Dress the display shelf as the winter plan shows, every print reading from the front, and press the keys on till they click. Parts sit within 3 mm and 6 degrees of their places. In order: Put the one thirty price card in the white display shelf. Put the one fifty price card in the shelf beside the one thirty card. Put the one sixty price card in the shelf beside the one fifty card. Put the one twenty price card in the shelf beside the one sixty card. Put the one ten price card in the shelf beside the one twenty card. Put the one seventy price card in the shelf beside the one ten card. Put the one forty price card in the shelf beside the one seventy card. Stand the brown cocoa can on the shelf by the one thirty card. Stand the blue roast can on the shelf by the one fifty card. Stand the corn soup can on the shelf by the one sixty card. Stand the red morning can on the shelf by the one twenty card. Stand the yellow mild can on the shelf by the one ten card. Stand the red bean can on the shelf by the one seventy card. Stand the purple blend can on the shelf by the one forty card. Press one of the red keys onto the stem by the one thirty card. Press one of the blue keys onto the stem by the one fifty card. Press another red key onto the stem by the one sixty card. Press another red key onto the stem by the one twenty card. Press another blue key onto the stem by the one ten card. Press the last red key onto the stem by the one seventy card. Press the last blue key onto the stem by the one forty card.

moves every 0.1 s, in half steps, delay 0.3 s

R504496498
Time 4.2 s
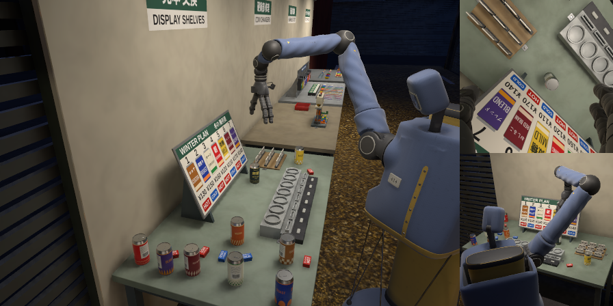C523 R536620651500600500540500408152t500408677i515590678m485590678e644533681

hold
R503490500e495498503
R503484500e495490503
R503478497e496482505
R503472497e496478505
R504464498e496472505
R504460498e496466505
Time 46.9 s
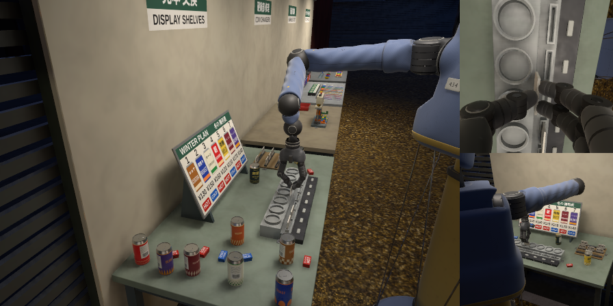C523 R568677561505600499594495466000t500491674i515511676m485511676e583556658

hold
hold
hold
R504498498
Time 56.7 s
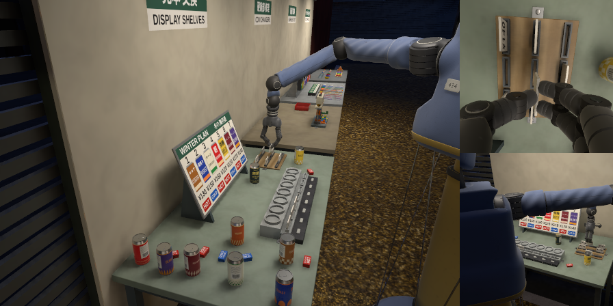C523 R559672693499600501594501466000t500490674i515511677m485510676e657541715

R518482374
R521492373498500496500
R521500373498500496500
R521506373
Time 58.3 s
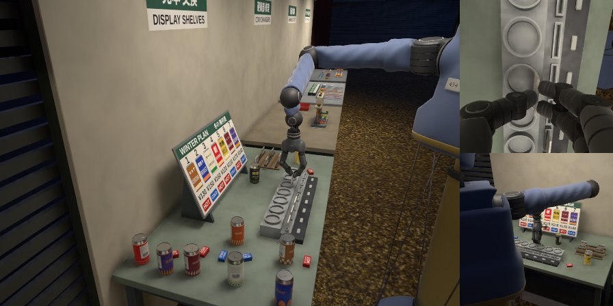C523 R573676586505600499594495465000t500490674i515511677m485510676e601552681

R507516470
R505512488
hold
R501498498
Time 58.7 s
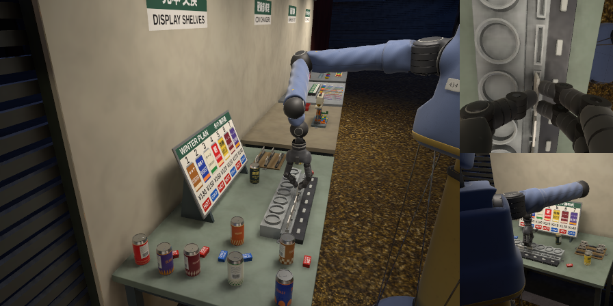C523 R575681572506600499594494466000t500490674i515511677m485510676e592557671

hold
hold
R501498498498500499500
R501500498497500495500
R498502499497502492500
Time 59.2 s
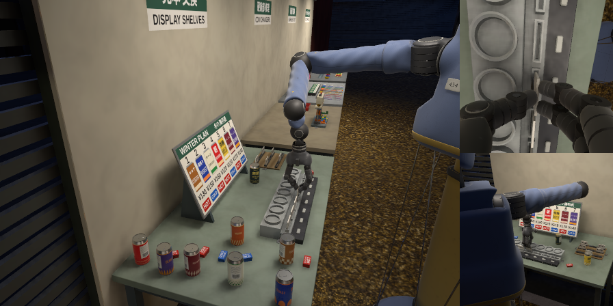C523 R575682572506600499594494466000t500490674i515511677m485510676e592557670

R498506499
R503508500
R504508498
R504508498
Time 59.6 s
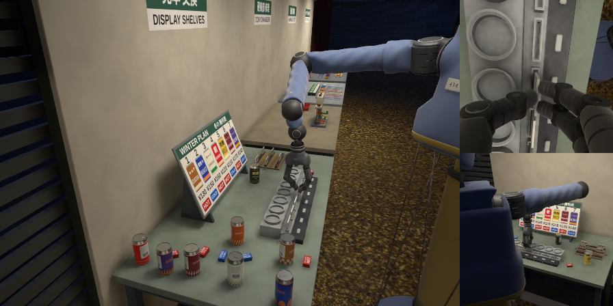C523 R575683572510599497593490466000t500490674i515511677m485510676e592558671

R503510497
R503514497
R501498498
hold
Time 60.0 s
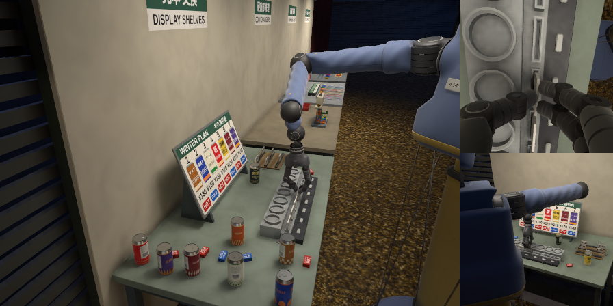C523 R575684572510599497593490466000t500490674i515511677m485510676e592558671

hold
hold
hold
hold
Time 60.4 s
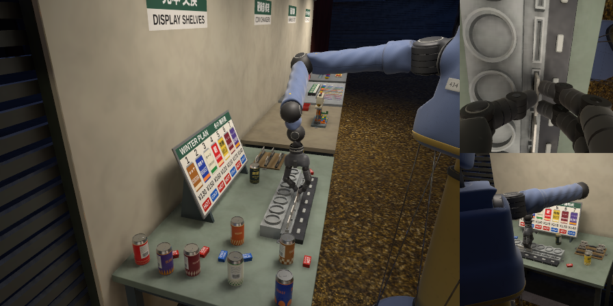C523 R575685572510599497593489466000t500490674i515511677m485511677e592559671

hold
R504496498502500501500
R504496498503500503500
R504500498
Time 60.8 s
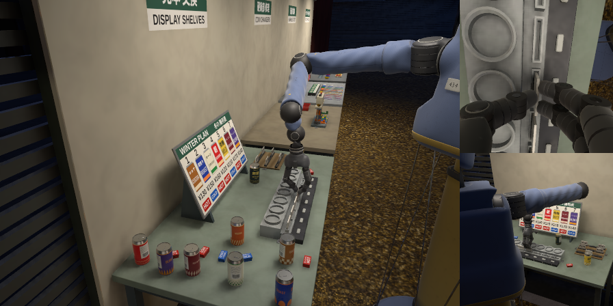C523 R575685572510599497593490466000t500490674i515511677m485511677e592558671

R504504498
R503504500
R503504500
hold
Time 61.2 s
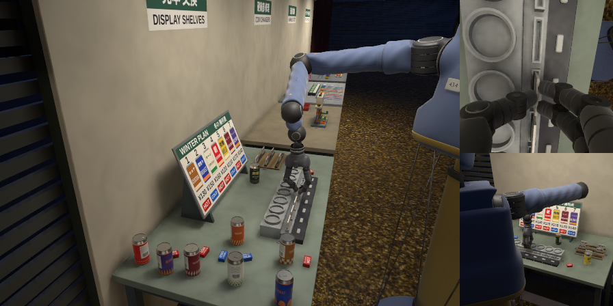C523 R575685572509600498593491465000t500490674i515511677m485511677e592559670

Rt500516492i500488494m500486494
Rt500506497i500495498m500495498
Rt500499500i500501500m500501500
Rt500498500i500502500m500502500
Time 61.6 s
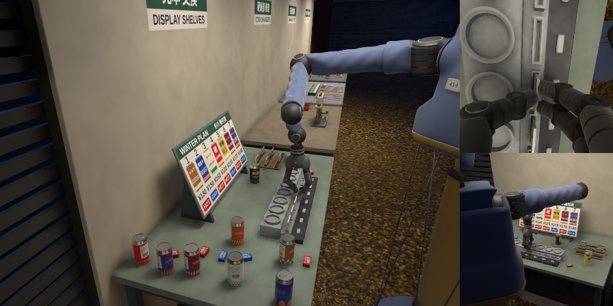C523 R575686572509600498593491466000t500490674i515511677m485511677e592559670

Rt500497500i500503500m500503500
hold
hold
Rt500497501i500503500m500503500
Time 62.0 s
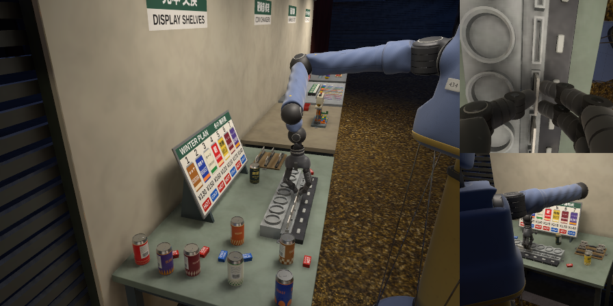C523 R575686572509600498593491466003t500487674i515513677m485513677e592559670

Rt500496502i500503501m500503501
Rt500495502i500503501m500503501
Ri500502501m500502501
hold
Rm500501500
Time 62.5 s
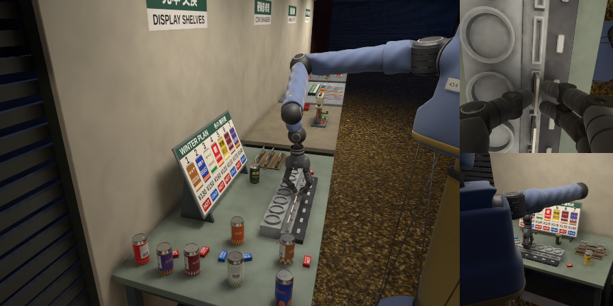C523 R575686572509600498593491466010t500484675i515516677m485516677e592559670

Rt500499500i500501500m500501500
hold
hold
R503498500
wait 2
R503482500
R500468506
R491462532
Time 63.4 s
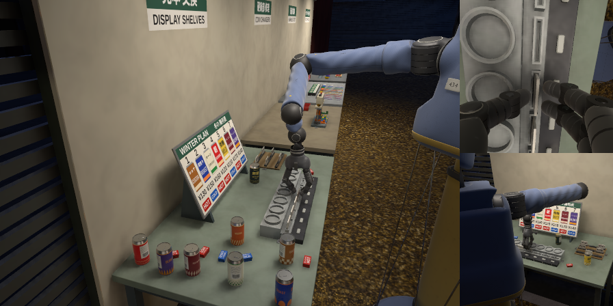C523 R575686572509600498593491466015t500480676i515518678m485518678e592559670

R482464561
R473474590500500503500e558476565
R468484609e567474570
R464492616e568478566
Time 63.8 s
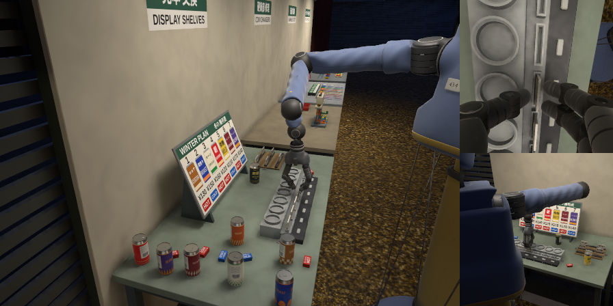C523 R574680577509600498593491465015t500480676i515518678m485518678e597555677

R465496615500500503500e566482559
R464500614502500504500
R464500614
R465500615502500504500
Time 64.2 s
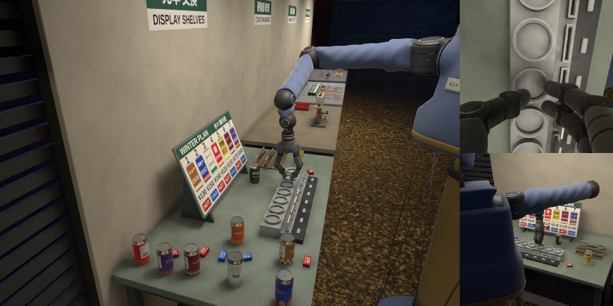C523 R566678602507600497594492466015t500480676i515518678m485518678e612550691

R465502615503500505500
R465504615
R464504614502500504500
R464504614e530492517
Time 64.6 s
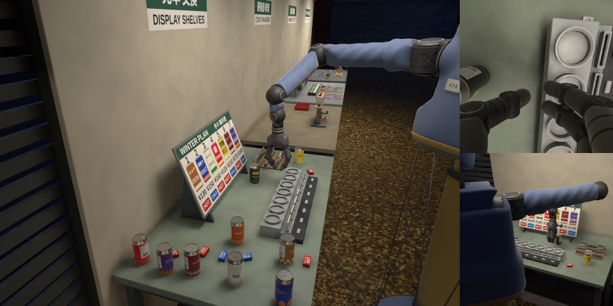C523 R557678628505600498594495466015t500480676i515518678m485518678e624549700

R465506615503502505500e522490514
R465508612
R465508612502500504500
R466510608
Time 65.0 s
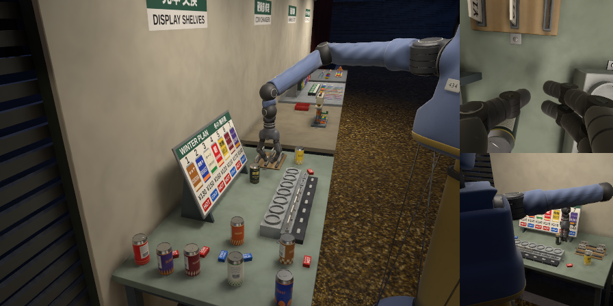C523 R548680654503600499594497466015t500480676i515518678m485518678e631547704

R470514600502500504500
R476514574
R487514549
R493512523
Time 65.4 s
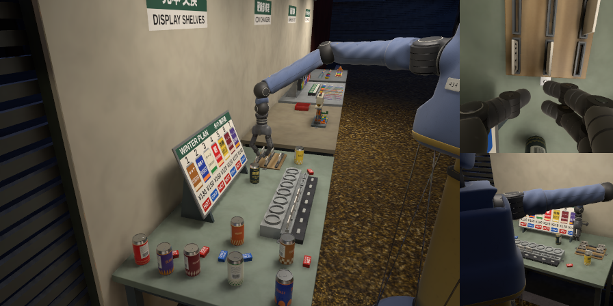C523 R540683679501600499594498466015t500480676i515518678m485518678e633547705

R499508507
hold
hold
hold
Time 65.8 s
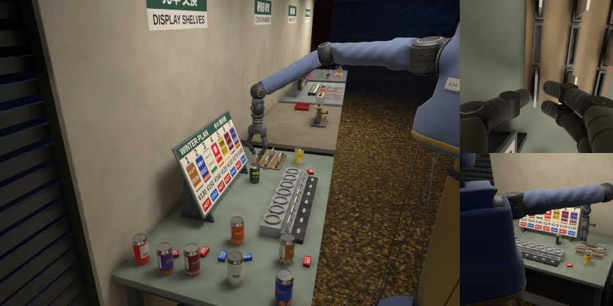C523 R537687689500600499594499465015t500480676i515518678m485518678e632548705

R503504497502500501500
R502512494503498503500t500499500
R502514494t500503499i500497499m500497499
R503514497t500502500i500497500m500497500
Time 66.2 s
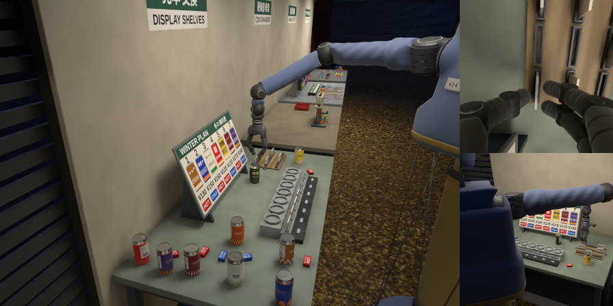C523 R537687689500600500594500465015t500480676i515518678m485518678e632548704

R503510497499500502500t500503499i500497499m500497499
R503506497t500511496i500491497m500491497
Rt500501500i500499500m500499500
Rt500508497i500494498m500493498
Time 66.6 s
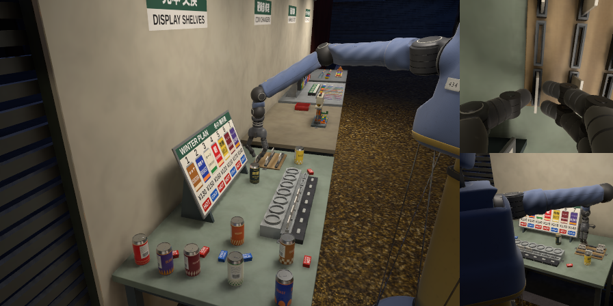C523 R537691689499600501594501466011t500482676i515516678m485516678e631549704

Rt500514493i500488495m500488495
Rt500521490i500483493m500483493
R503498500t500518491
Rt500518491m500484493
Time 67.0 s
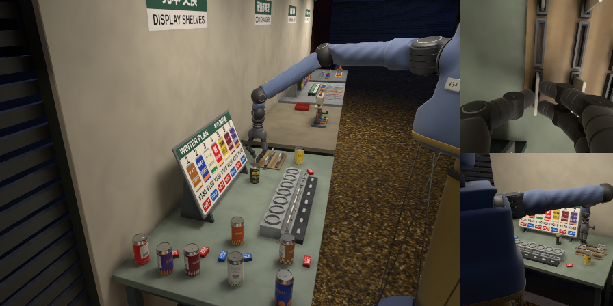C523 R537692689499600500594501466001t500488674i515512676m485511676e631549704

Rt500518491i500484493
hold
hold
R503480497
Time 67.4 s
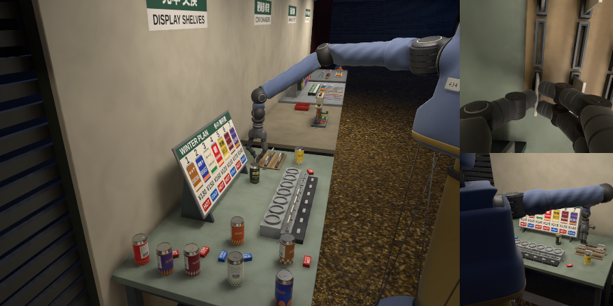C523 R537692689499600500594501466000t500490673i515510676m485510676e631549704

R505462491
R517448467
R532442438
R543446413500500497500
R551460397
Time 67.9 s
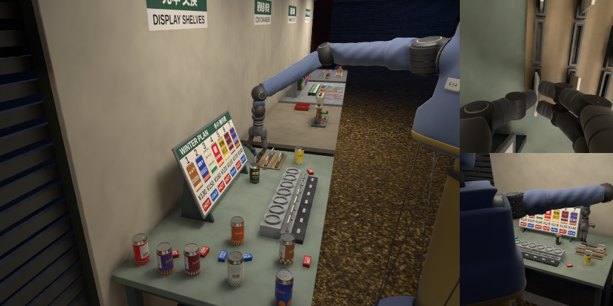C523 R538686685498600500594502466000t500490673i515510676m485510676e634547706

R553472388
R553478388498500496500
R553482388
R553486385498500496500
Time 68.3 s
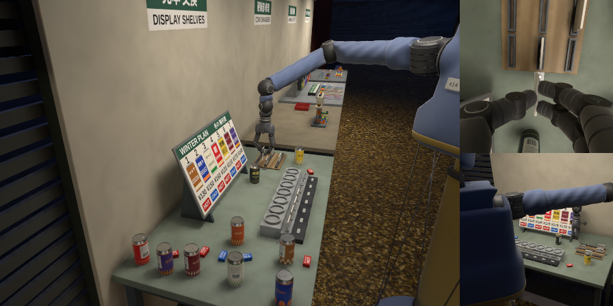C523 R548677664499600501594501466000t500490673i515510676m485510676e637546708

R555486384498500496500e466502484
R555488384497500495500e463500482
R553490385e457502476
R555494386498500496500e454512471
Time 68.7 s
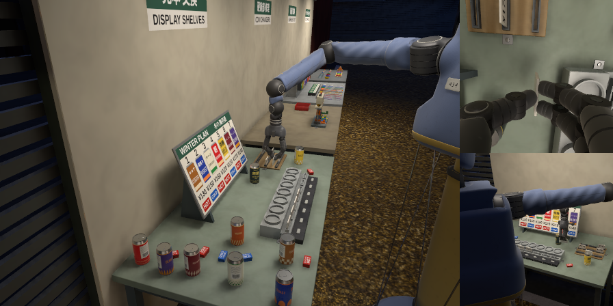C523 R560674639501600500594499466000t500490673i515510676m485510676e633546705

R555496386498500496500e446514465
R555504386498500496500e442514461
R551510391497500497500e443514459
R549520402
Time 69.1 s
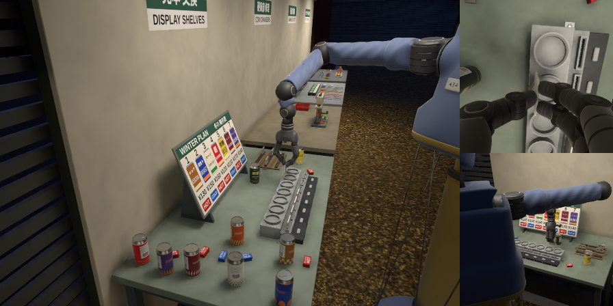C523 R572673614503600499594496466000t500490673i515510676m485510676e622548699

R536526430
R521528460498500499500
R510522482
R505516494498500499500
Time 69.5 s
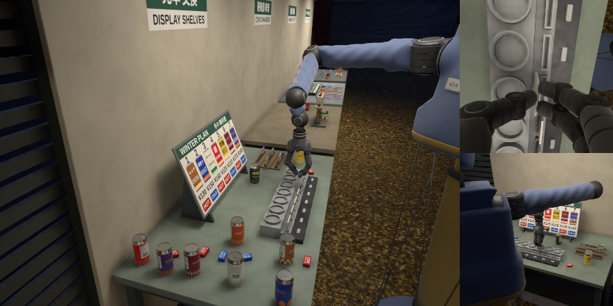C523 R581678593505600499594495466000t500490673i515510676m485510676e609552689

hold
hold
hold
R501500498498500499500
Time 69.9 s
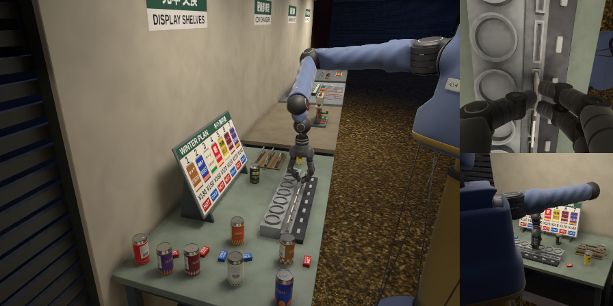C523 R582682591506600498594494466000t500490673i515510676m485510676e607554687

R500504497498502496500
R503506497
R503506497
R504508498
R504508498
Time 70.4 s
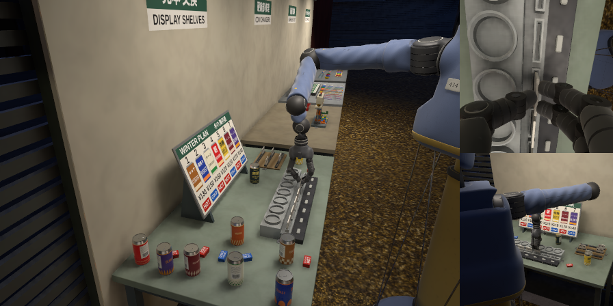C523 R582683590507600497593492465000t500490673i515510676m485510676e607555686

R503508500
R501508498
R501506498
hold
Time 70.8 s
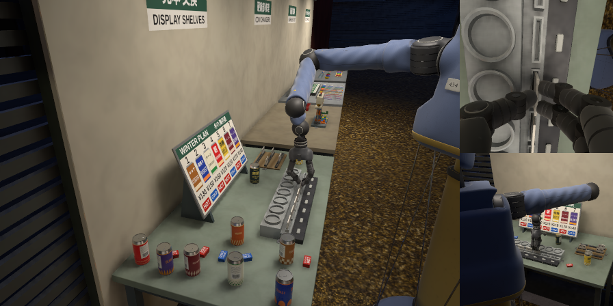C523 R582685590507600497594492465000t500490673i515510676m485510676e607556686

Rt500512495i500489496m500489496
Rt500503499i500497499m500497499
Rt500499500i500501500m500501500
Rt500498500i500502500m500502500
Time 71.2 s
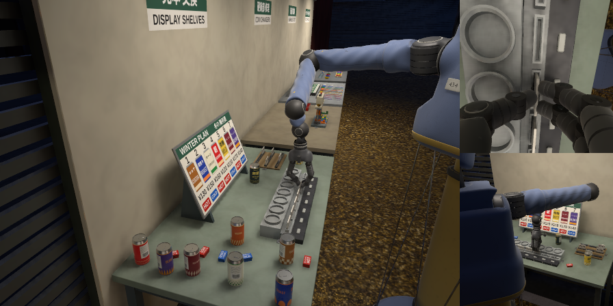C523 R582686590507600497593492465000t500489674i515511676m485511677e606556686

Rt500498500i500502500m500502500
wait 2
Ri500501500m500501500
Rt500497501i500503500m500503500
Rt500495502i500504501m500504501
Rt500495502i500504501m500504501
Ri500503501
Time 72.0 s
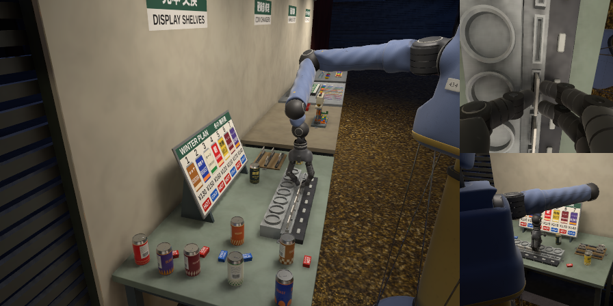C523 R582687590507600497593492465005t500486674i515513677m485513677e606556686

Rt500498501
R501494498
R503480500
R501464508t500499500
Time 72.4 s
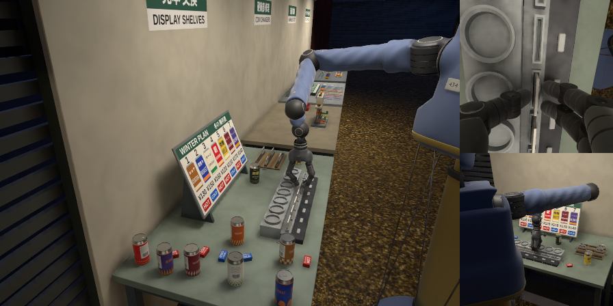C523 R582687590507600497593492465014t500481676i515518678m485517678e606556686

R489458538
R479462571m500501500
R473474600500500503500
R467486616
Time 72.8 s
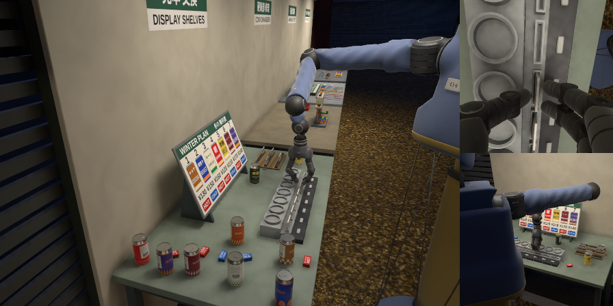C523 R580680594507600497593492465015t500480676i515518678m485518678e610553689

R463492621503500503500
R461496619503500503500
R463500618502500504500
R463500618503500505500
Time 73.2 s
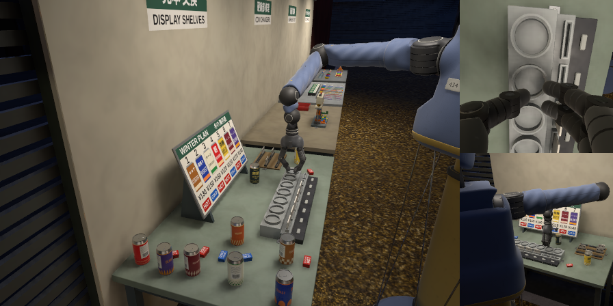C523 R573677619506600497594494466016t500480676i515518678m485518678e626549701

R464500619503500505500
R466504621
R464508619502500504500
R462510615503500505500
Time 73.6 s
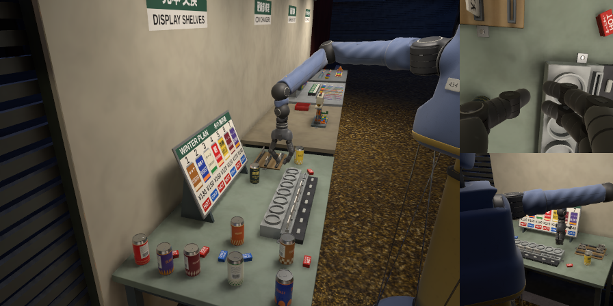C523 R564678646503600498594496466016t500480676i515518678m485518678e638546708

R465516612
R471520596502500504500
R480522570
R489522541
